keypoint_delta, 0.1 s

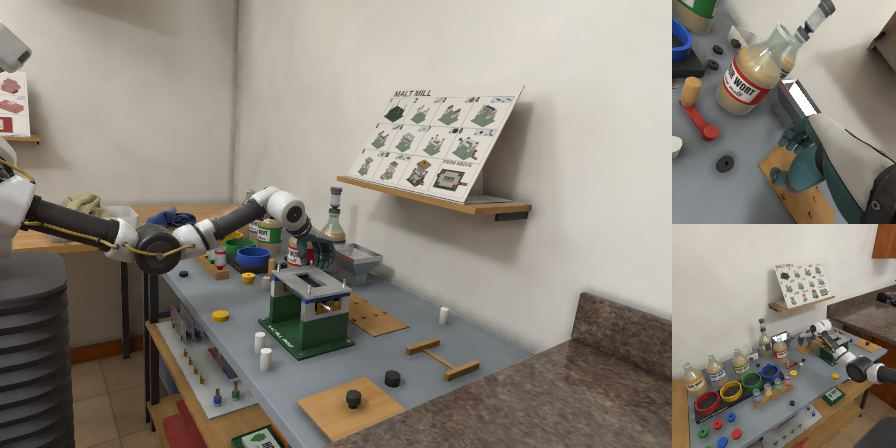R -34 376 1119, 16 99 6, 51 -13 85, 35, tips 15 23 124, 21 72 125, 4 74 125, -13 74 122, -28 76 109. Base. Camera 471, 2 22 98, 100 -8 0

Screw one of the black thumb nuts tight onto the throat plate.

R473526515479497479462508498t500498500i500502500m500499500r500500500l500500500 B500500500
